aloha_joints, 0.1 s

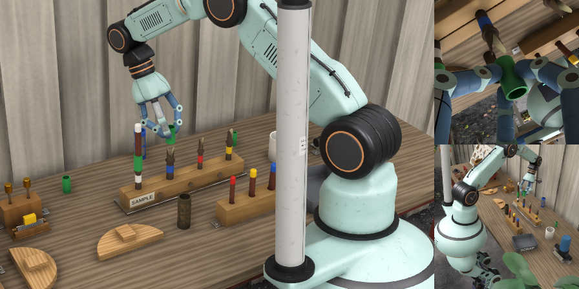R joints -16 46 71 -5 84 163, 467 122 178, -45 -19 -87, -71 -53 47, 18, tips 0 -14 144, 17 8 145, -17 8 145. Torso joints 270. Base. Camera -810 903 1046, 69 -51 -51, -56 -83 5
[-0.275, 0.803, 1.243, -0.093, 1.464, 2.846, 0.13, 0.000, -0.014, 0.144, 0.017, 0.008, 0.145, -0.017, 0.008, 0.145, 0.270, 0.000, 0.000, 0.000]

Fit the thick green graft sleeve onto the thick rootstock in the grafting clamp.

[-0.274, 0.803, 1.243, -0.092, 1.463, 2.844, 0.02, 0.000, -0.010, 0.142, 0.001, 0.004, 0.138, -0.002, 0.004, 0.138, 0.270, 0.000, 0.000, 0.000]
